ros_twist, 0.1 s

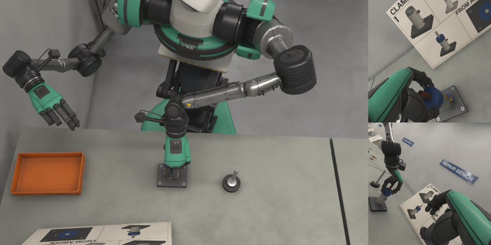R 529 -230 241, 28 50 -82, 39 72 57, 34, tips 15 23 124, 23 71 125, 7 72 125, -10 40 66, -22 39 60. L 516 71 108, -1 -3 -100, -93 -36 2, 41, tips 14 -19 124, 24 -74 125, 7 -75 125, -10 -42 56, -22 -41 51. Base. Camera 881 222 1163, -44 -13 -89, -31 95 1

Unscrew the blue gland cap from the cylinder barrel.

right_twist: {linear: {x: 0.000, y: 0.000, z: 0.000}, angular: {x: 0.00, y: 0.00, z: 0.00}}
right_gripper: {position: 0.034}
right_thumb: {thumb_x: 0.000, thumb_y: 0.000, thumb_z: 0.000}
right_index: {index_x: 0.000, index_y: 0.000, index_z: 0.000}
right_middle: {middle_x: 0.000, middle_y: 0.000, middle_z: 0.000}
right_ring: {ring_x: 0.000, ring_y: 0.000, ring_z: 0.000}
right_little: {little_x: 0.000, little_y: 0.000, little_z: 0.000}
left_twist: {linear: {x: 0.000, y: 0.000, z: 0.000}, angular: {x: 0.02, y: 0.00, z: 2.06}}
left_gripper: {position: 0.026}
left_thumb: {thumb_x: 0.000, thumb_y: 0.000, thumb_z: 0.000}
left_index: {index_x: 0.000, index_y: 0.000, index_z: 0.000}
left_middle: {middle_x: 0.000, middle_y: 0.000, middle_z: 0.000}
left_ring: {ring_x: 0.000, ring_y: 0.000, ring_z: 0.000}
left_little: {little_x: 0.000, little_y: 0.000, little_z: 0.000}
cmd_vel: {linear: {x: 0.000, y: 0.000}, angular: {z: 0.00}}
